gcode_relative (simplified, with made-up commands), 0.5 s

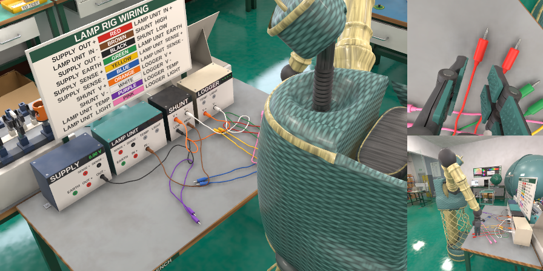R 387 -546 835, -5 -2 -100, -25 97 0, 30. Base. Camera -321 911 2064, 50 -61 -62, -81 -58 -8

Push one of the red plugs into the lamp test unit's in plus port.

G91 G1 X-1.4 Y-0.7 Z-26.4
